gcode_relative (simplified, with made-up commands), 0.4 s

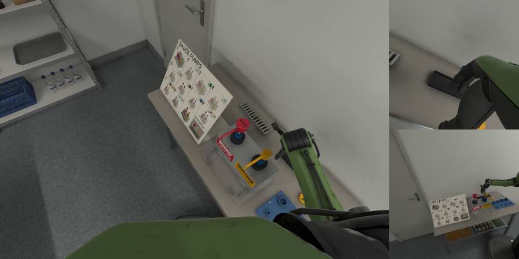R 390 -379 177, -4 13 -99, 33 -94 -14, 61, tips 15 9 124, 24 84 126, 6 85 125, -10 40 66. Base. Camera 117 -3 878, 50 -2 -87, -4 -100 0

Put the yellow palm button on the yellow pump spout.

G91 G1 X-41.6 Y-33.4 Z-28.8 A-1.1 B0.1 C-15.8 S60.2
